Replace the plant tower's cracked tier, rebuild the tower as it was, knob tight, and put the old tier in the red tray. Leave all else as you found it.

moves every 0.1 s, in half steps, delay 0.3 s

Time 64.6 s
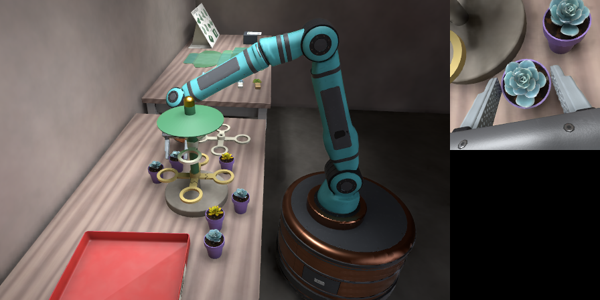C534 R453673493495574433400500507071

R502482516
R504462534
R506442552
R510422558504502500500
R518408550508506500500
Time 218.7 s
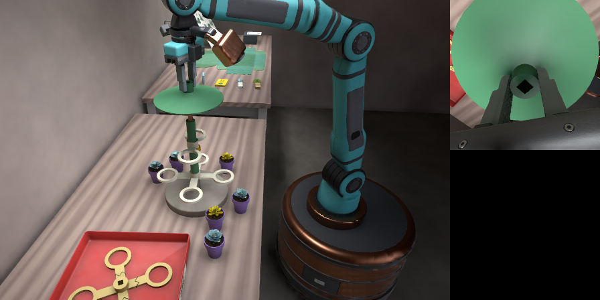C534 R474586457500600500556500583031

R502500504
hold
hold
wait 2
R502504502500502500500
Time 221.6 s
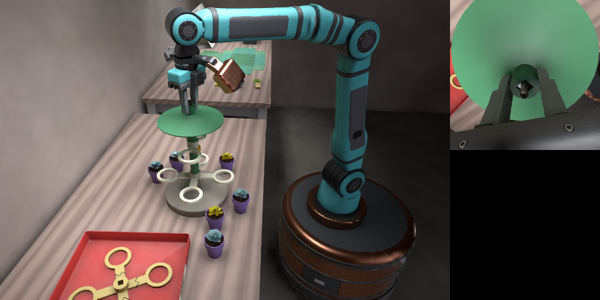C534 R474604458499600500558500582031

hold
R504498502
R502484502
R500468502
R496456506
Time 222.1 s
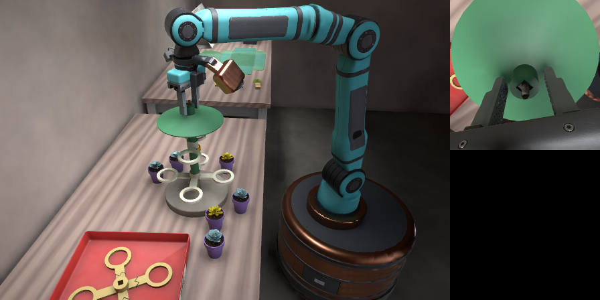C534 R474604458499600500558500582045

R490458514500502500506
R474474536500504500500
R454494560500506500500
R437518582500508500500
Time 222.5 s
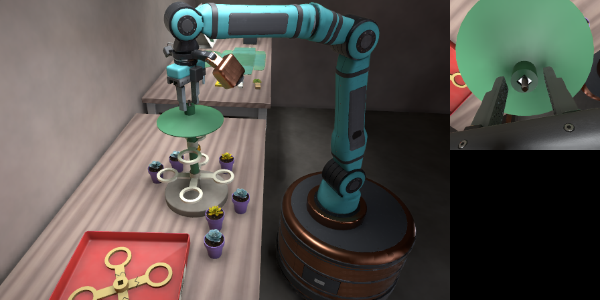C534 R474600458499600500558500582045

R429534594500510500500
R437548602500512500500
R451558604500514500500
R477566608500516500500
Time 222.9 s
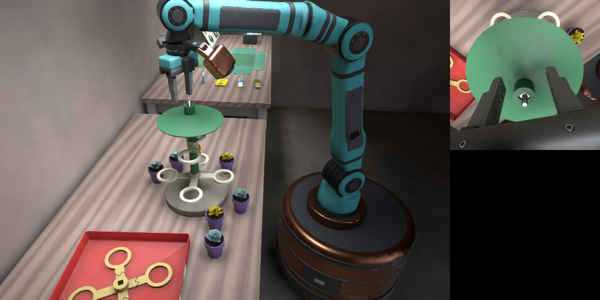C534 R467597466499600500560500580051

R501568608500518500500
R521560614502516500500
R531552616502514500500
R535544620502510500500
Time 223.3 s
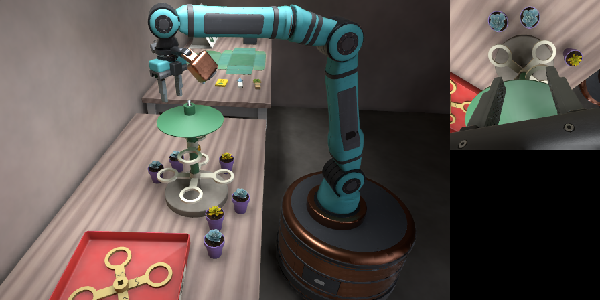C534 R457607484500600499566501575051

R537542618500508500500
R535560608500506500500
R531580592500506500500
R526604572
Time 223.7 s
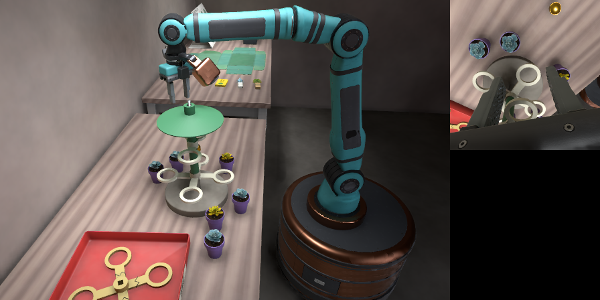C534 R462616504500600500573500569051

R520616554502504500500
R514624540
R512628528
R508630520
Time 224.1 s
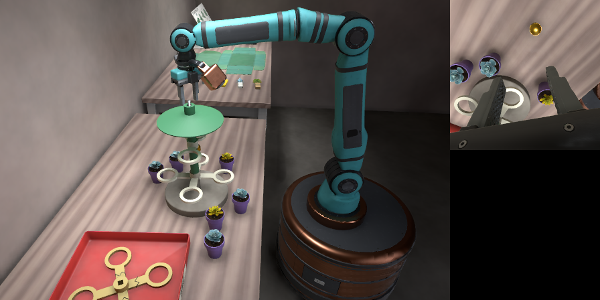C534 R467629521500600499575501566051

R508632514
R506626508
R504618506
R502594502
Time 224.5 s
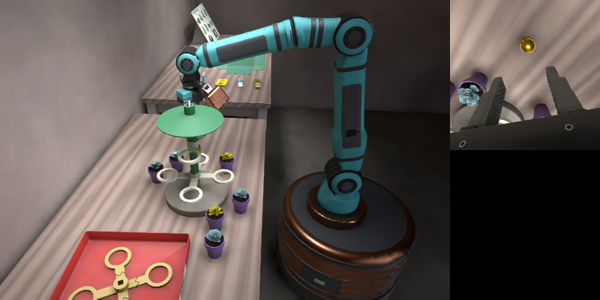C534 R469651527500600500576500565051

R502570500
R502540500
hold
hold
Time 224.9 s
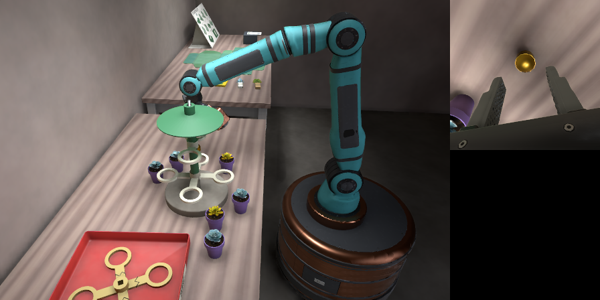C534 R469671529500600500576500565051

R502500498500502500500
hold
hold
R502512500
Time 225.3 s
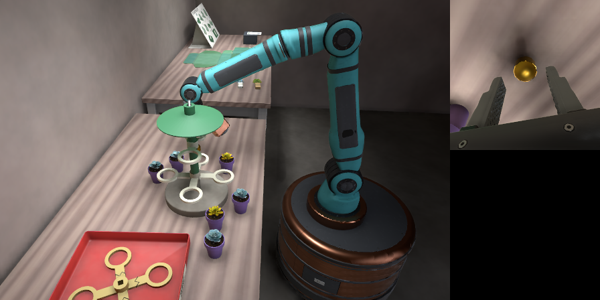C534 R469677529500600500576500565051

R504526500
R504542500
R502546498
R502538500
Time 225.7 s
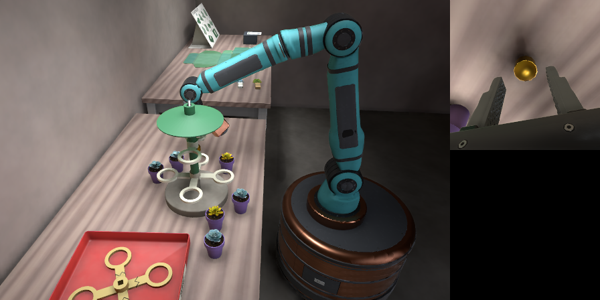C534 R469677529500600500576500565051

R502526500
R502512500
hold
hold
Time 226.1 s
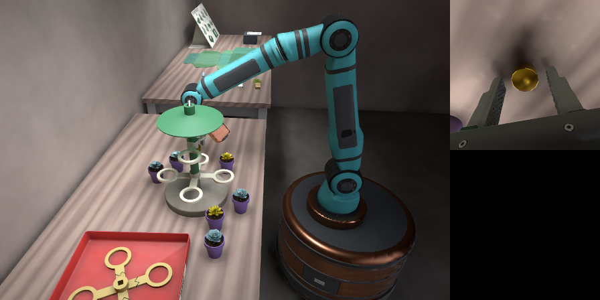C534 R469684529500600500576500565051

R502500500500500500460
R502500500500500500460
R502500500500500500460
R502502498500500502490
